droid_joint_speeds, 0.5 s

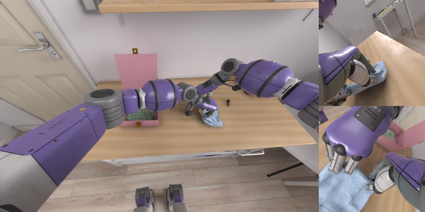R joints 84 54 -73 77 98 -67 -71, 511 -282 823, 1 -20 -98, 8 98 -20, 2, tips 16 34 125, 21 51 126, 6 51 126, -13 47 122. L joints 88 -6 -93 64 91 -35 -36, 414 -274 822, 0 -20 -98, 8 98 -20, 2, tips 14 -37 125, 21 -54 126, 4 -54 126, -13 -49 122. Torso joints 437. Base. Head -5 55. Camera 156 -6 1309, 57 -5 -82, -9 -100 0

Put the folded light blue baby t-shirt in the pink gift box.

[0.02, 0.05, 0.05, 0.06, 0.04, -0.05, 0.01, 1.00, 0.000, 0.000, 0.000, 0.000, 0.000, 0.000, 0.000, 0.000, 0.000, 0.000, 0.000, 0.000, 0.10, -0.01, -0.01, 0.07, -0.07, -0.06, 0.18, 1.00, 0.000, 0.000, 0.000, 0.000, 0.000, 0.000, 0.000, 0.000, 0.000, 0.000, 0.000, 0.000, 0.000, 0.000, 0.000, 0.000, 0.00, 0.00]
